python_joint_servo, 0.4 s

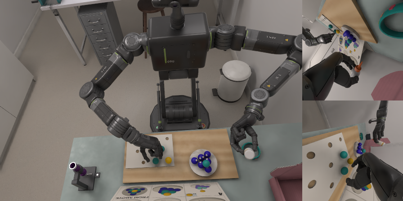R joints 67 45 -56 96 92 -59 -76, 561 -135 64, 57 13 -81, -23 97 0, 25, tips 15 19 124, 15 75 126, 6 43 74, -10 40 66, -22 39 59. L joints 101 71 -109 120 -11 -17 -14, 569 230 163, 100 3 10, -6 91 41, 27, tips 15 -24 124, 23 -66 126, 7 -66 125, -10 -42 59, -21 -41 54. Torso joints 243. Base. Camera 845 -33 930, -56 -12 -82, -2 99 -13
right.servo_j([1.177, 0.792, -0.971, 1.676, 1.605, -1.037, -1.328])
right.gripper.move(0.025)
right.move_thumb(0.015, 0.019, 0.124)
right.move_index(0.015, 0.075, 0.126)
right.move_middle(0.006, 0.043, 0.074)
right.move_ring(-0.010, 0.040, 0.066)
right.move_little(-0.022, 0.039, 0.059)
left.servo_j([1.768, 1.235, -1.901, 2.102, -0.190, -0.303, -0.238])
left.gripper.move(0.027)
left.move_thumb(0.015, -0.024, 0.124)
left.move_index(0.023, -0.066, 0.126)
left.move_middle(0.007, -0.066, 0.125)
left.move_ring(-0.010, -0.042, 0.059)
left.move_little(-0.021, -0.041, 0.054)
torso.move(0.243)
base.move(0.000, 0.000, 0.000)

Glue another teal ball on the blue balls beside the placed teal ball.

right.servo_j([1.144, 0.786, -0.976, 1.663, 1.600, -1.015, -1.363])
right.move_little(-0.021, 0.040, 0.058)
left.gripper.move(0.012)
left.move_thumb(0.016, -0.030, 0.123)
left.move_index(0.023, -0.061, 0.125)
left.move_middle(0.007, -0.065, 0.126)
left.move_little(-0.021, -0.040, 0.054)
